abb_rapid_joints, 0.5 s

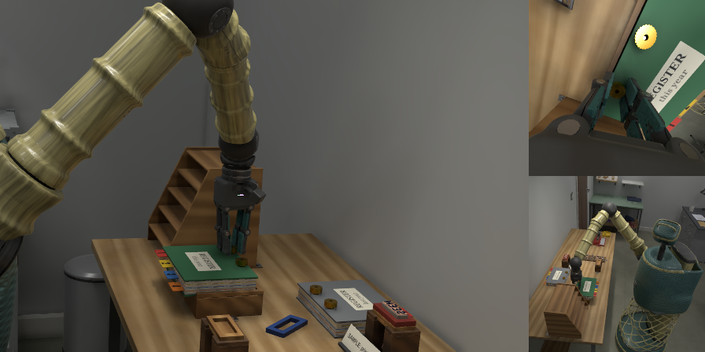R joints 142 12 34 110 142 49 145, 670 -28 905, 0 1 -100, -100 9 0, 22. Torso joints 491. Base. Camera -252 -1543 1467, 54 81 -22, 84 -53 7
MoveAbsJ [142.5,11.8,33.7,109.5,141.9,49.1,145.0], vmax, fine, tool0;
g_MoveTo 22.3;
Set_torso [491.3];
Set_base [0.0,0.0,0.0];

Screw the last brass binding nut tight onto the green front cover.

MoveAbsJ [144.9,7.5,29.5,109.2,148.8,47.0,162.5], vmax, fine, tool0;
g_MoveTo 0.4;
Set_base [0.1,0.0,0.0];
